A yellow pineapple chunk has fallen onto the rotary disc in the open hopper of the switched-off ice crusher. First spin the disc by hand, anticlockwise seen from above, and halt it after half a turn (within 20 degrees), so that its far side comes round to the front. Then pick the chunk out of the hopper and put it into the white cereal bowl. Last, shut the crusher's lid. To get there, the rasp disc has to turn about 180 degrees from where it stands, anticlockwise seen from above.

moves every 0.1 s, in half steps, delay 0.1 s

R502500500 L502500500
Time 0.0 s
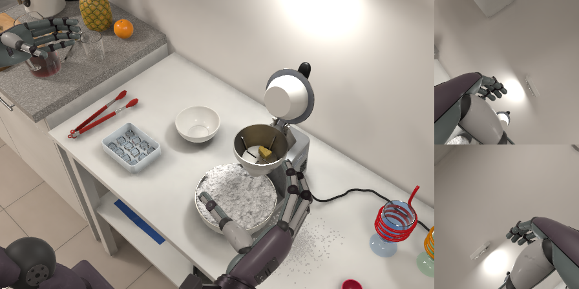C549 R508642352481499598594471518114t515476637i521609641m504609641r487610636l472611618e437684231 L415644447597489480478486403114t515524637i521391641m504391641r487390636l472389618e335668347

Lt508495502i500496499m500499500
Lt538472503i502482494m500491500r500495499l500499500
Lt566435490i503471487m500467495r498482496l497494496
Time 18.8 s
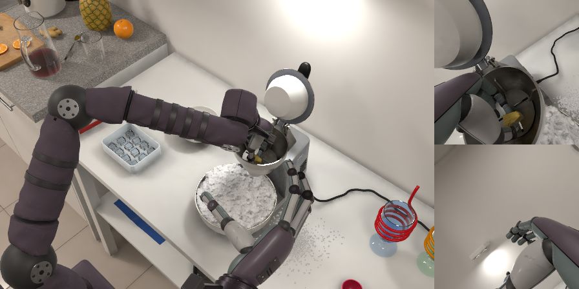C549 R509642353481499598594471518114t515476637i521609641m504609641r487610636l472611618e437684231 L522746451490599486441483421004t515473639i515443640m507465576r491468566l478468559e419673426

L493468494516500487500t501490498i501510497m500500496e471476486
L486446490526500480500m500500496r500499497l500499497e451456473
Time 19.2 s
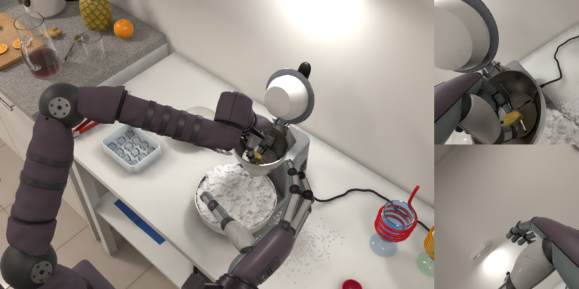C549 R509642353481499598594471518114t515476637i521609641m504609641r487610636l472611618e437684231 L521740451498600498440497420004t515472639i515442641m507465571r491466561l478467556e413668423

L453410505538500473500t501490498m500499496r500499497l499499497e413440445
L444420525535492476500r500499498
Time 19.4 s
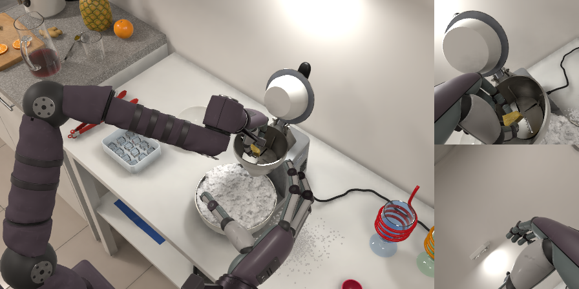C549 R509642353481499598594471518114t515476637i521609641m504609641r487610636l472611618e437684231 L519733452506600508441510420004t515472639i516443641m507465568r491466560l478467554e406663419

L442442547532480481500t501489497i501512495m500498498r500498498l499499498
L445466569527468484500l500498499
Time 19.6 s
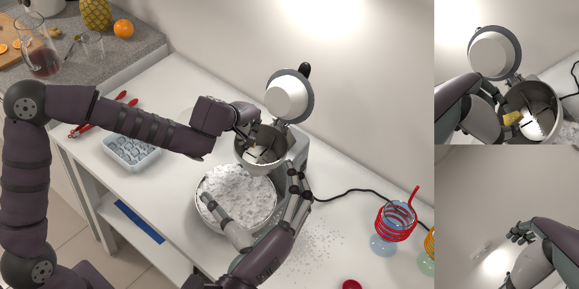C549 R508642352481499598594471518114t515476637i521609641m504609641r487610636l472611618e437684231 L515727455511598518444521420004t515472639i516443641m507464567r491465558l477466553e401659415

L450486582524460488500
L451498593521456489500
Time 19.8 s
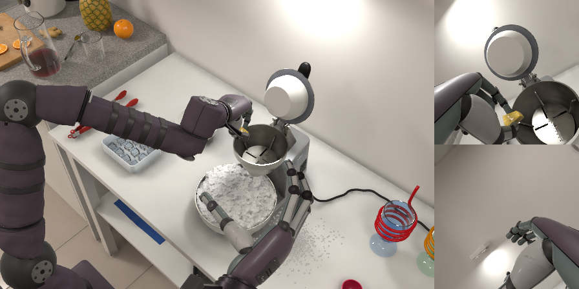C549 R509642353481499598594471518114t515476637i521609641m504609641r487610636l472611618e437684231 L511725461512596525454528416005t515472639i515443640m507463566r491464558l477465552e399658414

L449512601521454491500t501488497
L445526608518458492500
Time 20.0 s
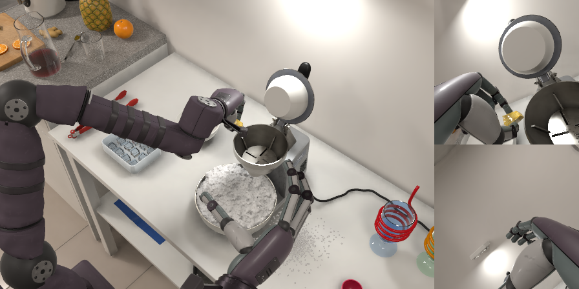C549 R509642353481499598594471518114t515476637i521609641m504609641r487610636l472611618e437684231 L507726469511594532465534413005t515472639i515443640m507463566r491464558l477464552e400659415

L442540613516462494500
L438554614512472495500
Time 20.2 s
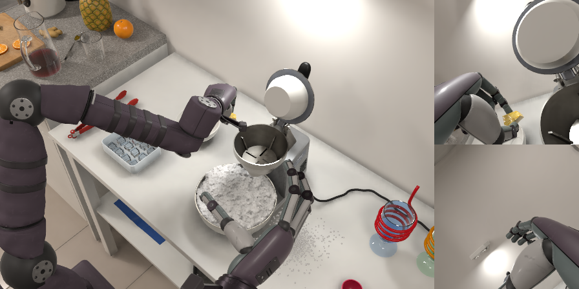C549 R509642353481499598594471518114t515476637i521609641m504609641r487610636l472611618e437684231 L502728478509592537476538411005t515472639i515443640m507463566r491464558l477464552e400661417

L436568612509480496500
L437576608e488534546
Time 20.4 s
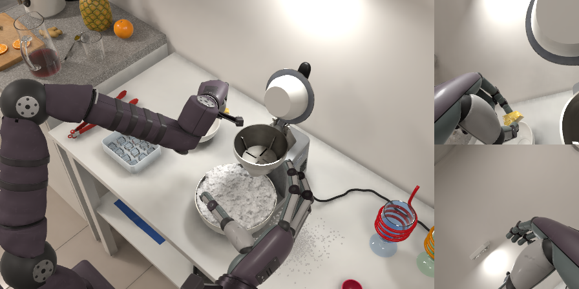C549 R509642353481499598594471518114t515476637i521609641m504609641r487610636l472611618e437684231 L497733487508591540482541411005t515472639i515443640m507463566r491464558l477464552e400663420

L438584604
L442588599
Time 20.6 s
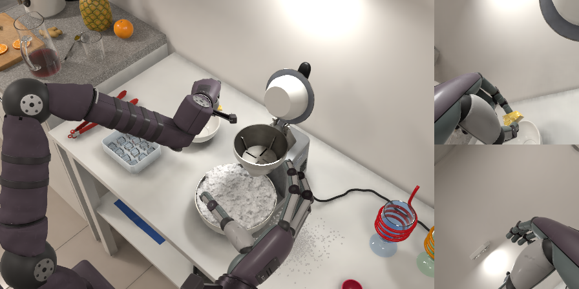C549 R509642353481499598594471518114t515476637i521609641m504609641r487610636l472611618e437684231 L492740496507591541484542411005t515472639i515443640m507463566r491464558l477464552e399666424

L444592591
L450594582
